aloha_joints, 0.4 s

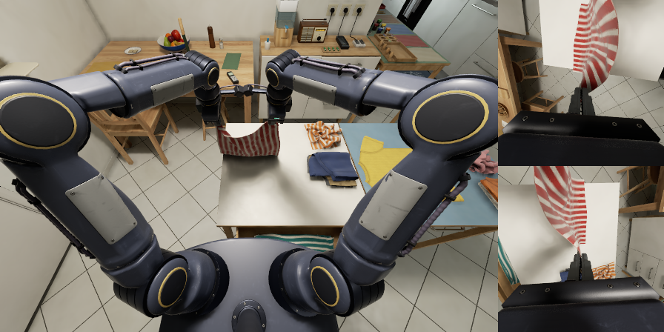R joints -15 30 14 85 -35 64 -50, 534 -82 1127, 28 1 -96, 96 -2 28, 2. L joints -16 27 7 87 -30 62 -57, 532 110 1125, 27 -2 -96, -96 0 -27, 2. Torso joints 570. Base. Head 0 56. Camera 44 0 1572, 56 0 -83, 0 -100 0
[-0.284, 0.472, 0.117, 1.514, -0.526, 1.074, -1.002, 0.02, -0.260, 0.519, 0.241, 1.484, -0.612, 1.112, -0.875, 0.02, 0.570, 0.000, 0.000, 0.000, -0.001, 0.979]

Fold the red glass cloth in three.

[-0.345, 0.309, 0.135, 1.599, -0.545, 1.129, -0.956, 0.00, -0.308, 0.356, 0.265, 1.573, -0.614, 1.160, -0.844, 0.00, 0.570, 0.000, 0.000, 0.000, -0.002, 0.979]
